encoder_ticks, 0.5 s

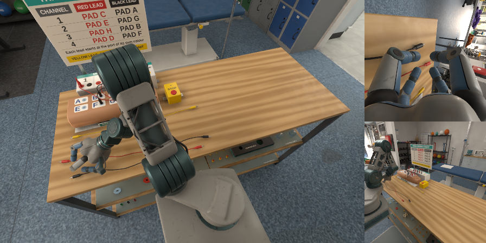R joints -51 36 30 144 -52 -8 -32, 362 453 875, -1 80 -60, 70 43 57, 35, tips 0 -27 157, 27 0 157, 0 27 157, -27 0 157. Torso joints 565. Base. Head -18 56. Camera 8 141 1526, 53 -17 -83, -31 -95 0
1467,2458,2392,3692,1460,1954,1686,35,0,-27,157,27,0,157,0,27,157,-27,0,157,565,0,0,2048,1842,2683

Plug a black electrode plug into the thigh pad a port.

1408,2438,2444,3668,1476,1884,1705,35,0,-27,157,27,0,157,0,28,157,-27,0,157,565,0,0,2048,1843,2683
